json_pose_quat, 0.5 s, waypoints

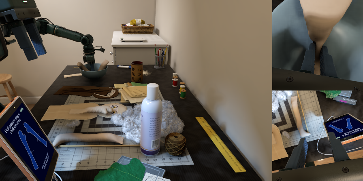R 407 -340 339, 26 -3 -96, -6 -100 1, 42. L 432 448 31, 12 1 -99, 14 -99 1, 11. Camera 602 -838 450, 8 92 -39, 100 -8 1
{"right": {"position": [0.407, -0.340, 0.339], "rotation": [0.009, 0.991, -0.030, 0.134], "gripper": 0.042}, "left": {"position": [0.432, 0.448, 0.031], "rotation": [0.001, 0.996, 0.072, 0.058], "gripper": 0.011}}

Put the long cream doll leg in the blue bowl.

{"left": {"position": [0.432, 0.448, 0.023], "rotation": [0.003, 0.996, 0.075, 0.047], "gripper": 0.044}}
